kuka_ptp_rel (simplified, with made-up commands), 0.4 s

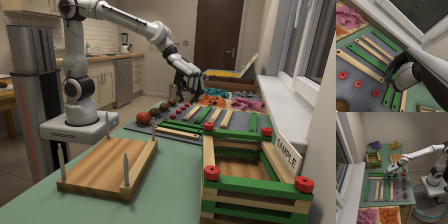R joints 5 -5 114 -16 39 -2, 604 -35 113, 0 -1 -100, 99 -16 0, 30, tips 21 41 177, 34 92 178, 9 92 178, -14 57 94, -30 55 84. Torso joints 348. Base. Camera 689 -908 347, -18 93 -32, 98 20 4

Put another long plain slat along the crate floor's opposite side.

PTP_REL {A1 -12.20, A2 4.48, A3 -0.66, A4 -15.86, A5 -0.67, A6 25.38}
GRIP(29.3)
